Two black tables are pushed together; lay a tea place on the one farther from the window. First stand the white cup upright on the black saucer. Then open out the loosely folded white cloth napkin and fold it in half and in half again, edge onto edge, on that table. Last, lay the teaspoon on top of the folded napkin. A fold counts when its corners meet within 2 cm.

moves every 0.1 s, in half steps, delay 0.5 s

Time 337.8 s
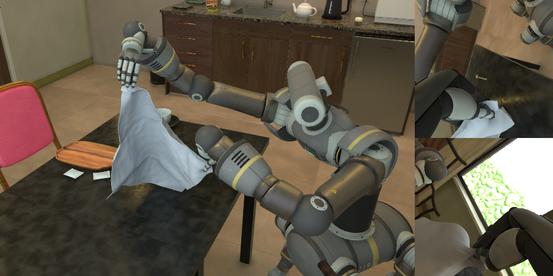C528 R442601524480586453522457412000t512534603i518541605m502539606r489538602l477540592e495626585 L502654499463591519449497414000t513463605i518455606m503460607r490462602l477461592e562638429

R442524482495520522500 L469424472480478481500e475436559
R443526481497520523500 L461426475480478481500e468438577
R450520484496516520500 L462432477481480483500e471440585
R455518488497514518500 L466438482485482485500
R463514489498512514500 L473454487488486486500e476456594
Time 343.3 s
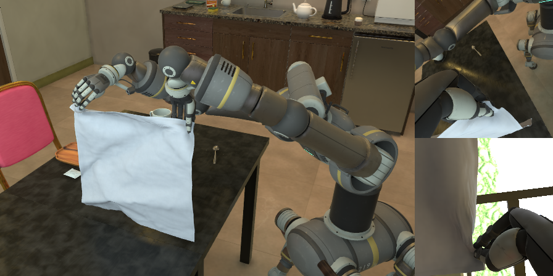C528 R410613515432564463509458410000t512535603i518541605m502539606r489538602l477540592e493636580 L490614481501597474484474405000t513460605i519453607m503460606r490462603l477460592e551599468

R521560559500496500500e520550567 L524558556500506496500e488546471
R521562559501496498500e526542563 L524560556500506496500
R522558557501496498500e529538560 L524558556502508496500
R522564557501496498500e528540557 L524562556504508495500
R518566555499496497500e531538556 L521566554505508493500
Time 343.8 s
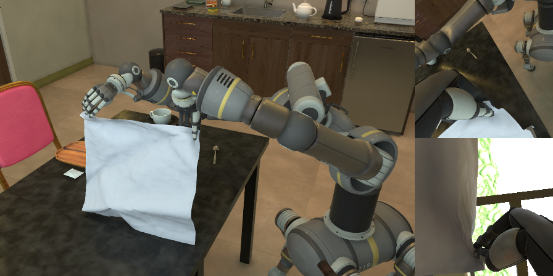C528 R415629529433564462511458410000t512535603i518541605m502539606r489538602l477540592e494651596 L495628494502596473478474406000t513460605i519453607m503460606r490462603l477460592e553604456

R520564556500494496500e533534555 L521564554503508493500
R524560558 L524560556502508494500
R522562557501496498500 L523560555502508494500
R521562554502494496500 L521562552503508493500
R521562554502494496500 L523564555502506494500
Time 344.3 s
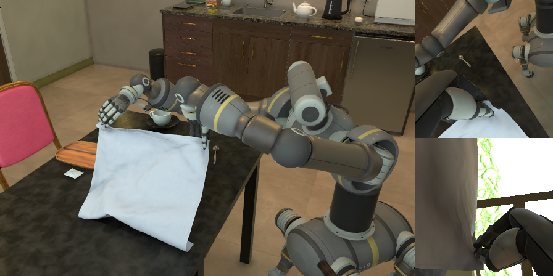C528 R420644543436565460513458410000t512535603i518541605m502539606r489538602l477540592e502663613 L501644508504597475471477407000t513460605i519453607m503460606r490462603l477460592e550613453

R523562555502494496500 L523562555502504496500e483526519
R523564555500496496500 L524562556499504497500e485520524
R522564557500496496500 L523562555496502498500e484522528
R522562557502494496500 L523564555496500498500e481536531
R521564554502494496500 L523564555496500500500e481546531
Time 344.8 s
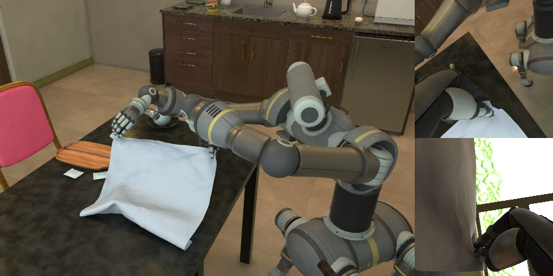C528 R426661558440567457516458411000t512535603i518541605m502539606r489538602l477540592e512670626 L507661524508597476463480409000t513460605i519453607m503459606r490462603l477460592e544622457

R521562554502494496500 L523562555496500500500
R523562555502494496500 L524560556494500500500e483542541
R522560557502494494500 L524558558496498500500e484546543
R523558559500494494500 L525558560497498501500e486554544
R526552563500494496500 L526554561497500501500e489554547
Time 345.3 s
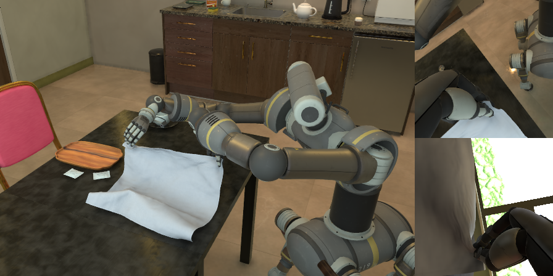C528 R434680575445570454520458412000t512535603i518541605m502539606r489538602l477540592e523674635 L515680540509596472461478411000t513460605i519453607m503459607r490462603l477460592e539631465

R527550565502494496500 L528550564e492546551
R527548565502496496500 L529546566e495552552
R526546563502496494500 L528544564e500550552
R519536549502496496500 L520534550e502542542
R512522533501496498500 L515522532e503536529
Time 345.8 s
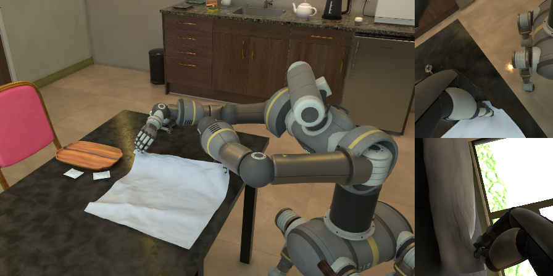C528 R441696592450572452523457413000t512535603i518541605m502539606r489538602l477540592e531677640 L522696557509595469462474411000t513460605i519452607m503459607r490462603l477460592e535644478

R506512516 L508512516e503524514
hold
hold
hold
R500500500
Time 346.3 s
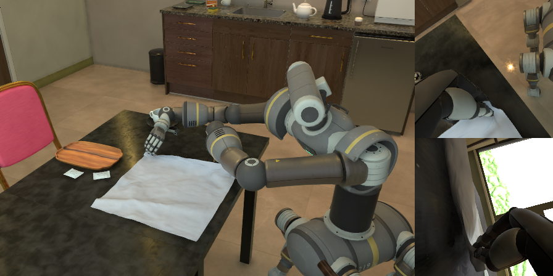C528 R446706605454574451525457413000t512535603i518541605m502539606r489538602l477540592e535678642 L527705570509595469461474411000t513460605i519453607m503459607r490462603l477460592e535656490

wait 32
R498496499 L499496497
R494478489503500499500 L495480487503500497500
R489458476506500500500 L489458476509500495500
R482438464507500503500e485466505 L483438463512498492500e501482457
R479428457508500501500 L480430455514498488500e499462450
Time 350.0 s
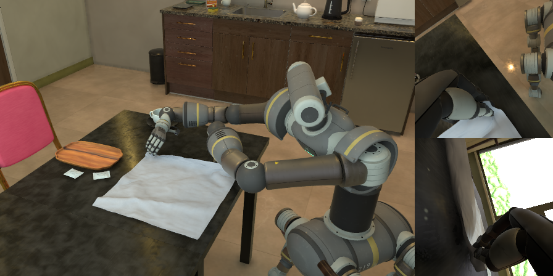C528 R446706605454574451525457413000t512535603i518541605m502539606r489538602l477540592e535678642 L527705570509595469462474411000t513460605i519453607m503459607r490462603l477460592e535657490

R475426451510500502500 L477430447514500488500e502448444
R472434443512500503500 L473434441514500488500e506450444
R471440436513500501500 L471440434513500490500e509454441
R470446431513500501500 L469448429513500490500e513470443
R468456426514498502500 L467458423513500490500e517482444
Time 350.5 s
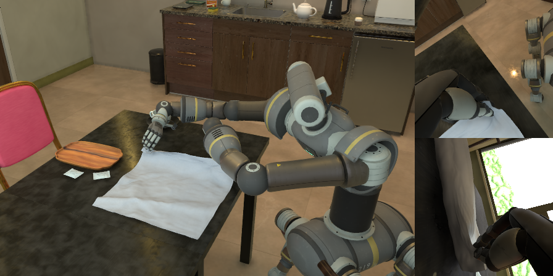C528 R443693598454576455525462411000t512535603i518541605m502539606r489538602l477540592e531671643 L524693563515596477461484409000t513460605i519453607m503459607r490462603l477460592e535652482

R466462421514498502500 L468464421515500491500e517492449
R466472416515500500500 L467474419515500491500e516506452
R464486415516500498500 L464488415516500492500e516518457
R463504417514500497500 L464506415519500491500e517532459
R465518418515502495500 L466520416522500490500e517540466
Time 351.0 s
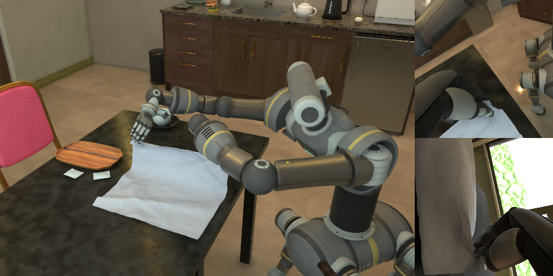C528 R433676578453581466526476407000t512535603i518541605m502539606r489538602l477540592e519667634 L515676543525597491460501408000t513460605i519453607m503459607r490462603l477460592e538642466

R468534421515502495500 L469536420522500490500e514544471
R467542423513502495500 L468544421524500490500e512544481
R469548429511502494500 L470550427523500492500e509544493
R471552434511504494500 L473556430520500493500e505540504
R474560439511504494500 L475564435516500492500e500536515
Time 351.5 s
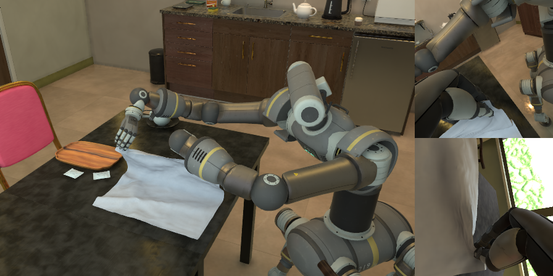C528 R424677555456587478525489404000t512535603i518541605m502539606r489538602l477540592e504665615 L506676520533594509461522410000t513460605i519453607m503459607r490462603l477460592e543648454

R474564443509504493500 L476566442514500493500
R481554457507504494500 L481554457510500496500
R488536471505502498500 L488536471508500497500
R495516487 L495516487
L499508497
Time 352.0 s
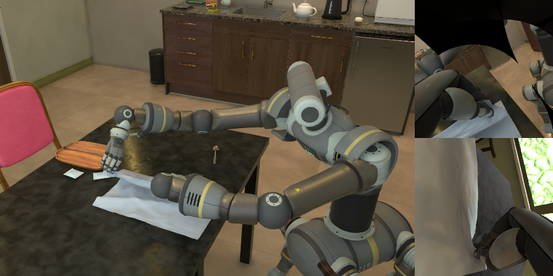C528 R417690538461591488522497403000t512535603i518541605m502539606r489538602l477540592e496665594 L499690503540588526464541416000t513460605i519453607m503459606r490462603l477460592e544659454

hold
hold
hold
R496516494 L496512488500496506500
R493530486 L493524475502492512500
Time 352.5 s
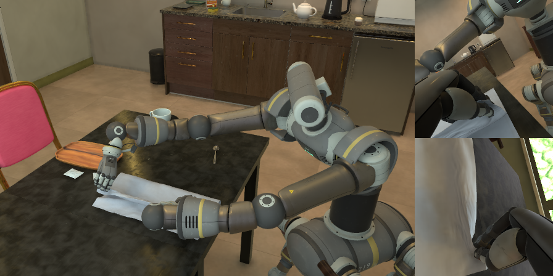C528 R414699532463593492520500402000t512535603i518541605m502539606r489538602l477540592e495664583 L496699496542585532465547419000t513460605i519453607m503459606r490462603l477460592e543663459

R494536484 L491532470504492512500
R495534491 L489530474502492512500
R497532497 L491526479
R499528497t504524487i497482491 L494522482t505467481m501511493
R500518500t503515492i498491495m501499497r499506501l499506501 Lt502479489i498514494m500503496r499494501l498494501
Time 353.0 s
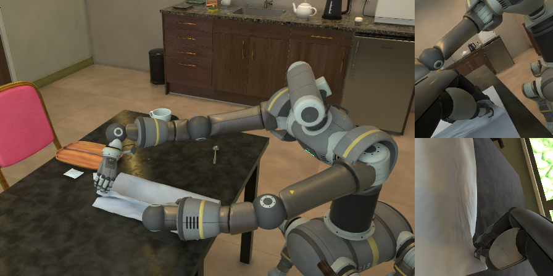C528 R413703530464593492520500402000t512535603i518541605m502539606r489538602l477540592e495664580 L494702493536587534466546418000t513460605i519453607m503459606r490462603l477460592e544664457

Rt501496500i499509500m500513500r499515501l497516502 L500502496499500502500t500504499i499497499m500487501r499484501l497484501
Rt501482502i500519501m500520500r499521500l500525500 L501498498497500501500t499523500i499485499m500480499r499475501l500475500
Rt501478503i500521500m501519500r501520500l501517499 L498498499497500501500t500527500i499484498r500484499l501481499
Ri500518500m501514500r501511499 L497498501497500501500m501487499r501492498l502492499
Rt500493500i500513499r501506499l501504499 L500498500497500501500t500509500i500495500m500494500r501496498l502497499
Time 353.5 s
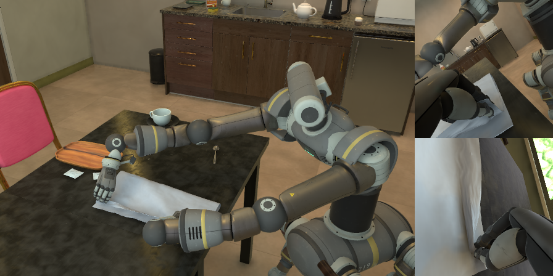C528 R413709529463593492520500402000t512535603i518541605m502539606r489539602l476541592e495666577 L493707489532588535466545417000t513460604i519452607m503459606r489460603l476459592e543666459

Ri501508499 L500498500497500501500t500502500i500499500l501498499
R500498500 L501498498497500501500
Ri500499500 L500498500497500501500t500499500
Ri500495501 L498498499
Rt500505500i500498501m500498500r500497500l500498500 L500498500497500501500
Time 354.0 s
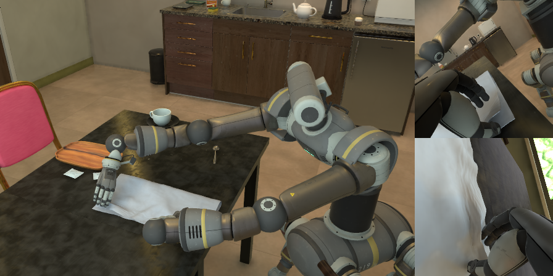C528 R413710529463593493520500402037t512515605i517565605m503563605r489563602l476564592e495666577 L493707489531589533465543416037t513486604i517436605m503436605r489438602l476436592e544666458

Rt501511499i500497500m500497499r500496500l500497500 L500498500
Rt500499500i500498500m500500499r500501500l500501500 L500496500497500501500
R500496500501502498500t500496500m500501500r500502500 L498496499497500503500
R500482500502508496500 L497492492493496506500
R502464501500516496500 L495484485489492511500e514480462
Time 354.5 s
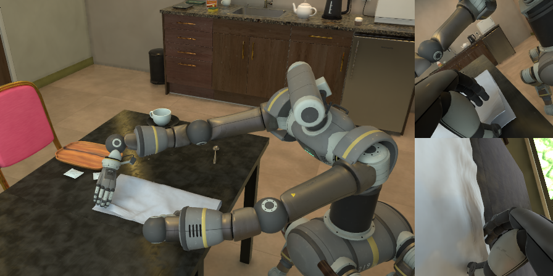C528 R413709529463593492520500402037t513515604i518566605m503564606r489564602l476565592e495666577 L492706489530590531465540415036t513485604i518436605m503436605r489436602l477434591e544665456

R505446504499524493500 L495474481483488515500
R507440509500530489500t500501500i500498500m500498500r500499500l500498500 L498466480482484516500
R509452515499532487500t500505500i500495500m500495500r500495500l500495500 L503460477486478518500
R513466521496532488500i500495500m500495500l501495500 L507456479489474517500
R516478528496532490500i500495500m500495500r500495500l501495500 L509452480493472517500
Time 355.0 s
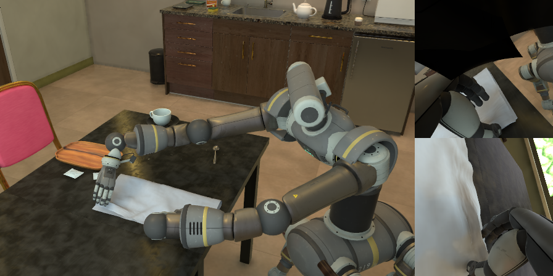C528 R413705529465594495514500401036t513515604i518564605m503563605r489564602l476566592e495666579 L491704487525593526466534412036t513485604i518436605m503436605r489436602l477434591e546663452

R518486534496532490500t500503500i500495500m500495500r500495500l500495500 L509452478494470515500e551474441
R518492534494532489500t500503500 L509454467495468511500e548472447
R519496536494532489500t500503500l500498500e513504553 L509454458499468508500e547476455
R519498538495532487500t500503500i500498500 L506456448501468503500e547480461
R519496536494532489500t501512497i500493498m500497499 L506458440502468501500e544480467
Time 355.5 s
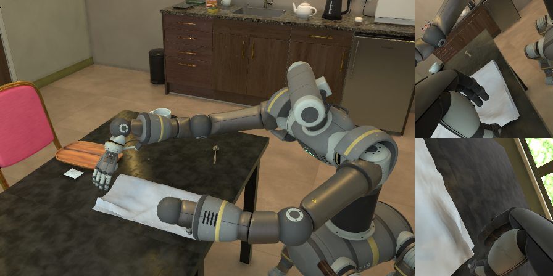C528 R416694534475597502484498401026t513520604i518559605m503558605r489559602l477560592e496666591 L492693481505599517482517403036t513485604i518436605m503436605r489436602l477434591e557656434

R519498536494532489500t500501500i500499500m500501500 L506460435503468499500e544482468
R521498539496532490500i500502500m500501500 L506460435503466499500e542480472
R521500539496532488500 L506462435503466499500
R519496538494532489500 L507460436503468499500
R518500536494530489500 L506462435502468496500
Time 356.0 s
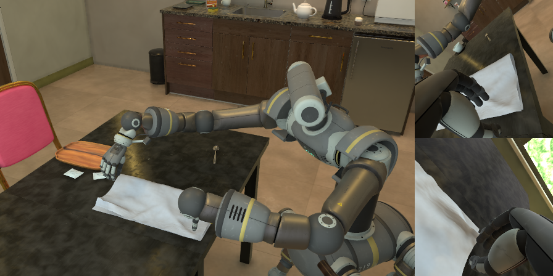C528 R422692545487599503452497412011t513528603i518551604m503553605r489555602l477557592e500668604 L494680466494599514514515402036t513485604i518436605m503436605r489436602l477434591e571649421

R515500530495524491500 L505462437502468496500
R509498519498516495500 L505462441503470499500
R506500511500508496500 L505468448503474499500e529480488
L502480464501482498500
L501490481500490500500
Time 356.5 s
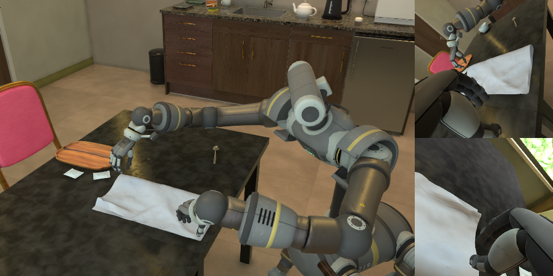C528 R428692555498600501428499431018t513524604i518555605m503555605r489555602l477557592e505668616 L495669448491599514545517412036t513485604i518436605m503436605r489436602l477434591e582645415

L501494492
hold
hold
hold
hold
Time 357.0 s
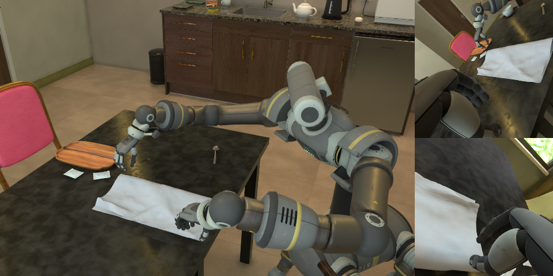C528 R429692558501600500424500435018t513524604i518555605m503555605r489555602l477557592e507668618 L496663438489598514560517422036t513485604i518436605m503436605r489436602l477434591e588641412

R496500494500508500500t500501500m500499500r500499500l500498500
R491500485499514502500t500502500r500498500
R484502476499522502500t501512497i500495499m500497499
R480502470500530500500t500501500i500498500m500499500
R480502466500534500500t500506498i500497499m500498499
R478502465500534500500t501513495i499493498m500496499
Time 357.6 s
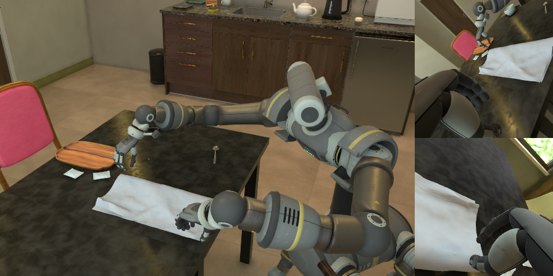C528 R429692557500600500423500437018t513524604i518555605m503555605r489555602l477556592e506668618 L496663438489598514560518422036t513485604i518436605m503436605r489436602l477434591e588641412

R478504465500534500500t500498501i500501501m500500501
R478502465500536500500t500502500i500499500m500499500
R480502466500536500500t499489504i500504502m500502501
R479502467502534501500t499492502
R479504467502534501500
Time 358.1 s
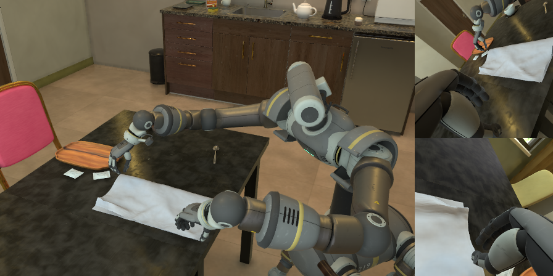C528 R424692549500600500408500460004t513534602i517550604m503551604r489553602l477555592e502669608 L496663438489598514560518422036t513485604i518436605m503436605r489436602l477434591e588641412

R478502465500534500500
R478504465500534500500t500499500
R478506465500534500500
R477512462500534500500
R479522463500530500500
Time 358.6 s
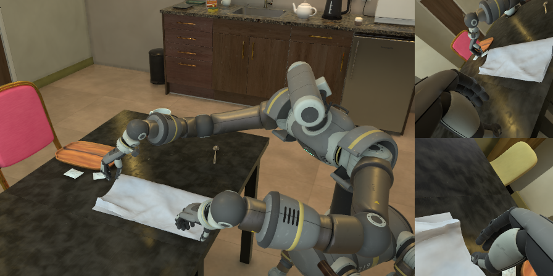C528 R418693539500600500400500493013t512527604i517553606m503552605r489553602l477555592e498669594 L496663438489598514560518422036t513485604i518436605m503436605r489436602l477434591e588641412

R483538469499520502500
R489548480501510503500
R497544492
R502532501500500500500e503508503
R502526510e502506512
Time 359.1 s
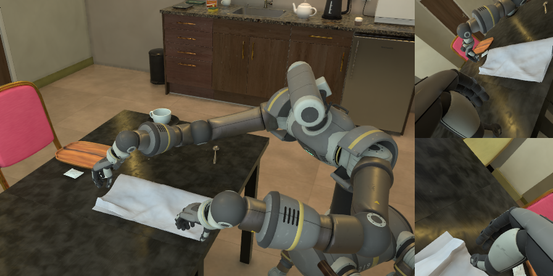C528 R411696529500600500403500524014t512526604i517553606m503552605r489553602l477555592e495666574 L496663438489598514560518422036t513485604i518436605m503436605r489436602l477434591e588641412

R502522510e502510512
R501520503
R497516497
R496506490
R496500488
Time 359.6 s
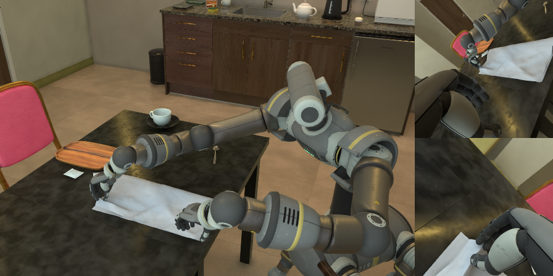C528 R410707528499600500404499529014t512526604i517553606m503552605r489553602l477555592e496668570 L496662438489598514560518422036t513485604i518436605m503436605r489436602l477434591e588640412

R495500487
R493502486
R494500484
R495498485
R496494488
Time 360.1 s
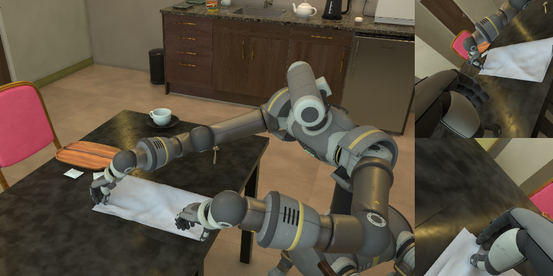C528 R410709526499600500404499528014t512526604i517553606m503552605r489553602l477555592e497669568 L496662438489598514560518422036t513485604i518436605m503436605r489436602l477434591e588641412

R495486491
R496464494
R502444501t500499500i500501500m500502500r500501500l500501500
R512440518500502500500t500495500i500505500m500505500r500505500l500505500
R524450536500504500500t500492500i500508500m500508500r500508500l500508500
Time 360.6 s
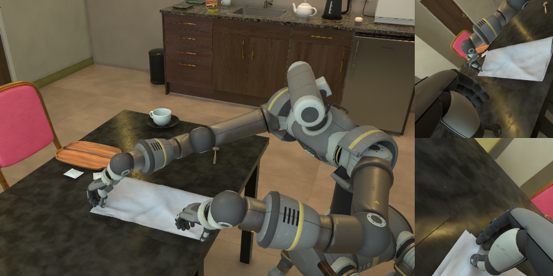C528 R408709523500600500404500528014t512526604i517553606m503552605r489553602l477555592e497666562 L496663438489598514560518422036t513485604i518436605m503436605r489436602l477434591e588641412

R540474560500506500500t500490500i500510500m500510500r500510500l500510500
R554492579500508500500t500489500i500511500m500511500r500511500l500509500
R559500587501508498500t500489500i500510500m500510500r500510500l501508500e514530612
R558500585501508498500e519520605
R557500582498508499500l500504500e523516596
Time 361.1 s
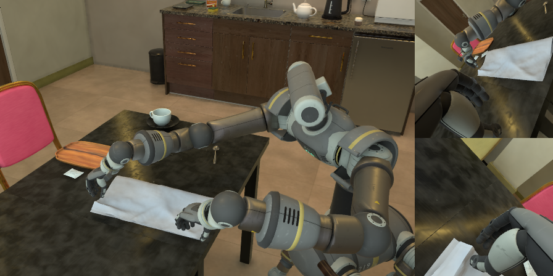C528 R411696526499600500405499530023t512522604i517557606m503557605r489558602l477559592e495664568 L496663438489598514560518422036t513485604i518436605m503436605r489436602l477434591e588641412

R551502575499508497500e525512584
R538502555501506498500
R524502532501504498500
R509502515
hold
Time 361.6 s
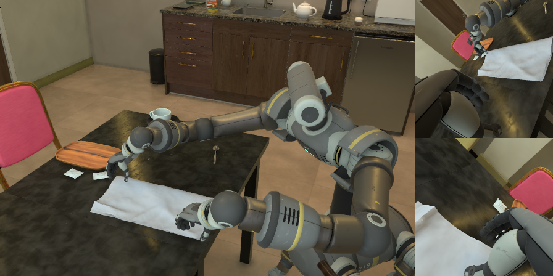C528 R426695548499600500407499537049t512508604i517570606m503570605r489571602l477571592e500672598 L496663438489598514560518422036t513485604i518436605m503436605r489436602l477434591e588641412

R500498500500500500500
hold
R498504499
R493522491500496500500
R490542483500492500500
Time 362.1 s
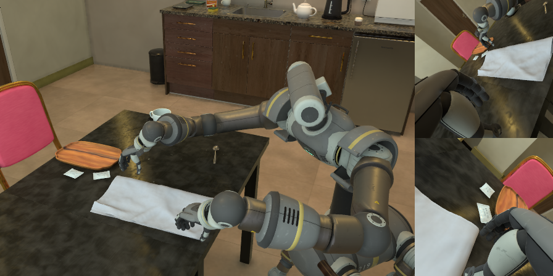C528 R432695557500600500408500540050t512508604i517570606m503570605r489571602l477572592e503673607 L496663438489598514560518422036t513485604i518436605m503436605r489436602l477434591e588641412

R489550480500490500500
R490548483500492500500
R492540488
R497530492
R504498495
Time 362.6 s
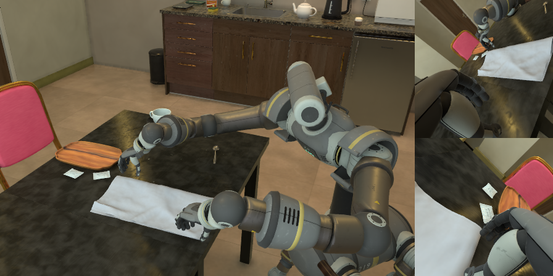C528 R430701554500600500407500536050t512508604i517570606m503570605r489571602l477572592e503675605 L496663438489598514560518422036t513485604i518436605m503436605r489436602l477434591e588641412

R510464496
R525438491e494476510
R543434485
R563456479
R581482473
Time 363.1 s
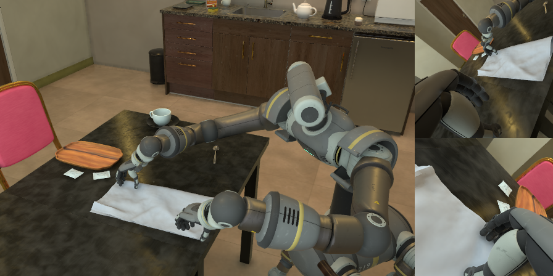C528 R429708551500600500406500534050t512508604i517570606m503570605r489571602l477572592e504678603 L496663438489598514560518422036t513485604i518436605m503436605r489436602l477434591e588641412

R589498470
R586504471
R573518476
R553532481
R535546489e513518505
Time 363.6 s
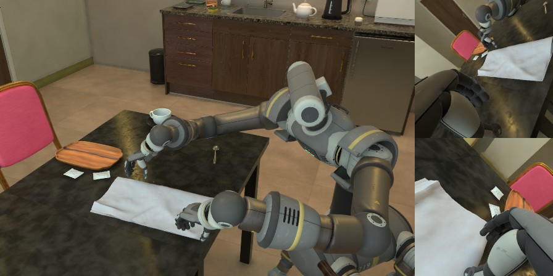C528 R443695547500600500406500534050t512508604i517570606m503570605r489571602l477572592e503675605 L496663438489598514560518422036t513485604i518436605m503436605r489436602l477434591e588641412

R522552494e513516510
R512546498
R507534499
R510498498
R516458494
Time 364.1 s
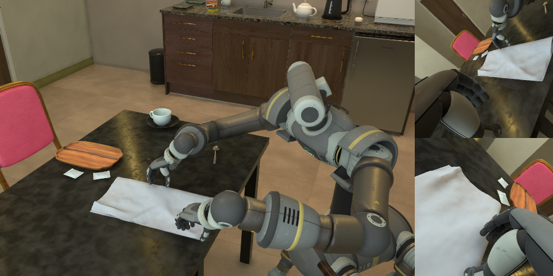C528 R461702541500600500406500534050t512508604i517570606m503570605r489571602l477572592e506681606 L496663438489598514560518422036t513485604i518436605m503436605r489436602l477434591e588641412

R527434487e481474488
R541430480500498500500e464428498
R564452472e456398501
R583480468e463398491
R591496464e468412473
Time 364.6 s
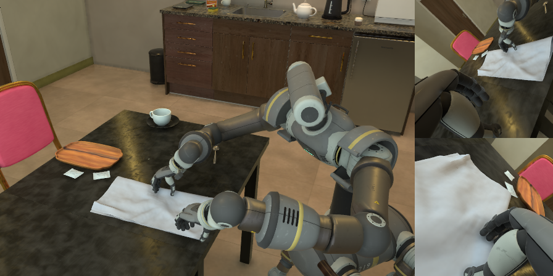C528 R465703539500600500406500534050t512508604i517570606m503570605r489571602l477572592e507683606 L496662438489598514560518422036t513485604i518436605m503436605r489436602l477434591e588641412

R591502464e472424458
R578518474e481454457
R561534484e489484465
R540548493e494496478
R522556500e498492488
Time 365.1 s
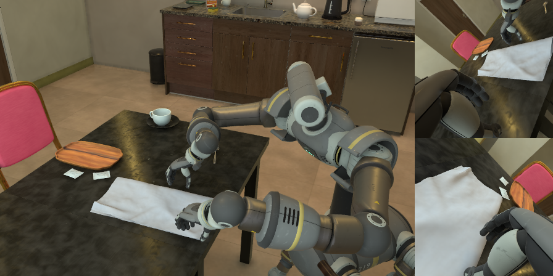C528 R483694532499600500406499533050t512508604i517570606m503570605r489571602l477572592e498660603 L496662438489598514560518422036t513485604i518436605m503436605r489436602l477434591e588641412

R513550505e499490493
R510538506e498488495
R506502500e496472494
R502462496e496450494
R506442481501500498500e495434476
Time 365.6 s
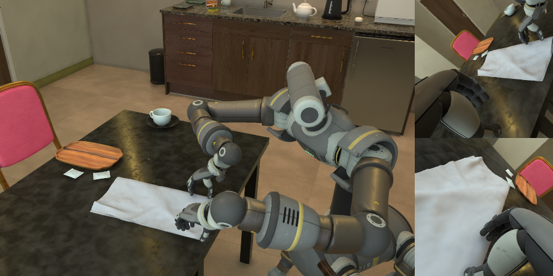C528 R498706528499600500406499533050t512508604i517570606m503570605r489571602l477572592e495653595 L496662438489598514560518422036t513485604i518436605m503436605r489436602l477434591e588641412

R508442464e495426455
R512464446e496434431
R514492434e498458417
R512504440499500502500e503474425
R510506456e506478444
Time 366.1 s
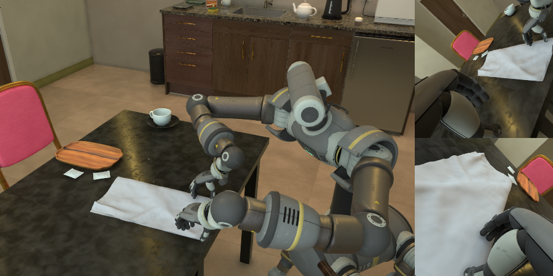C528 R499701527499600500406500533050t512508604i517570606m503570605r489571602l477572592e494643591 L496662438489598514560518422036t513485604i518436605m503436605r489436602l477434591e588641412

R505502478e504484469
R501502492500500500500
hold
hold
R503518503
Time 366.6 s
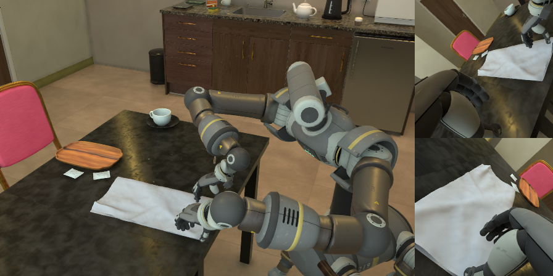C528 R503698512499600500406499533050t512508604i517570606m503570605r489571602l477572592e494631573 L496662438489598514560518422036t513485604i518436605m503436605r489436602l477434591e588641412

R504542506
R503550503503500499500
R502546501
R502536501e499518491
R500528500e500510494
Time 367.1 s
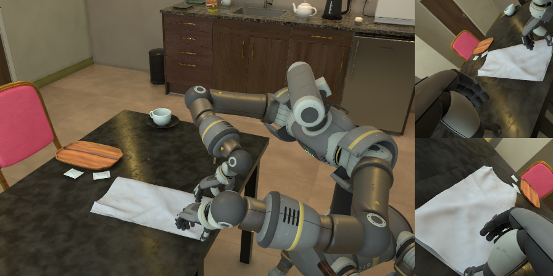C528 R503699512499600500406499534050t512508604i517570606m503570605r489571602l477572592e494631571 L496662438489598514560518422036t513485604i518436605m503436605r489436602l477434591e588641412

R500516500
Rt500503500i501499500m500499500r500498500l500499500
Rt500506500i501496500m500495500r500495500l500496500
Rr500495500l500496500
Ri500496500r500495500l500496500
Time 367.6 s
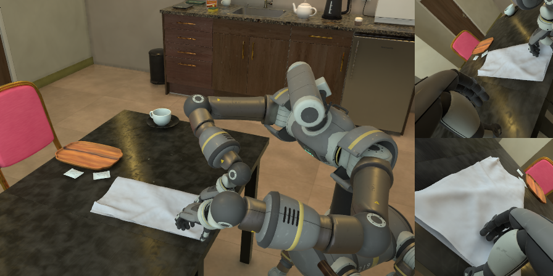C528 R503710512498600501406498534050t512508604i517570606m503570605r489571602l477572592e493637569 L496662438489598514560518422036t513485604i518436605m503436605r489436602l477434591e588641412

Ri500495500m500495500r500495500l500496500
Ri500495500r500495500l500496500
Rt501505500i500495500m500495500r500495500l500496500
Rt501505500i500495500m500495500r500495500l500496500
Rt501505500i500495500r500495500l500496500
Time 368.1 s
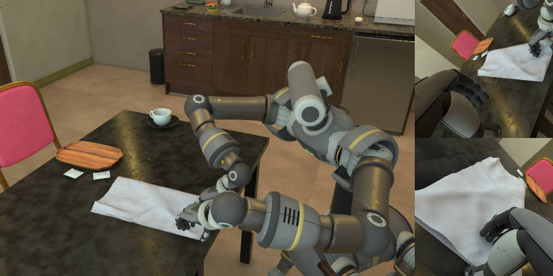C528 R503710512498600501406498534046t512510604i517568606m503568605r489566602l477568592e493638569 L496663438489598514560518422036t513485604i518436605m503436605r489436602l477434591e588641412

Rt500505500i500495500m500495500r500495500l500496500
Rt500506500i500494500r500495500l500496500
Rm500495500r500495500l500495500
Rt500506500i501494500m500495500r500495500l500495500
Rt501506500i501494500m500495500r500495500l500494500
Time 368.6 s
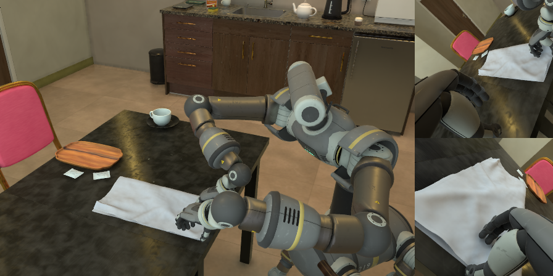C528 R503710512498600501406498533039t512512604i517564606m503562605r489558602l477561592e493638569 L496663438489598514560518422036t513485604i518436605m503436605r489436602l477434591e588641412

Rt501507500i500494500m500495500r500495500l500494500
Rt500507500i500493500m500495500r500495500l500494500
Rt500508499i500498499m500495500r500495500l500494500
Rt500509499i500499499m500495500r500495500l500494500
Rt500509499m500495500r500495500l500494500
